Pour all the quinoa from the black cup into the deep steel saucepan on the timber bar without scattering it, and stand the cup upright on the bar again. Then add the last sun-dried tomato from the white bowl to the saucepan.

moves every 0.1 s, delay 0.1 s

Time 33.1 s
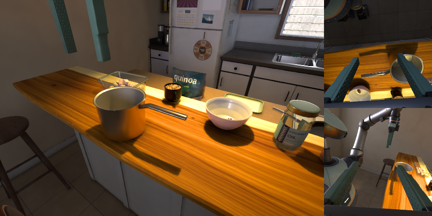C531 R563501268405508530530493595080e618562221 L469515319501600501418500558080e420491281

hold
L500500500500499500500
L500501502500496498500
L500503505499490494500
L500504509498482491500
L500505512497475488500
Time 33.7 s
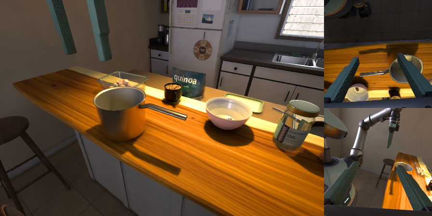C531 R563501268405508530530493595080e618562221 L469516320505600500414504551080e418491281

L501506515495470485500e485508496
L500507518492465482500e483510496
L500506521489462480500e482513497
L499506524486459479500
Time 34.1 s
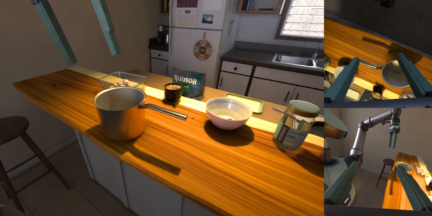C531 R563501268405508530530493595080e618562221 L469519326527596499404527509080e412495280

L499505525484459479500
L498505526481460479500
L497504526479461479500
L496504526479465480500
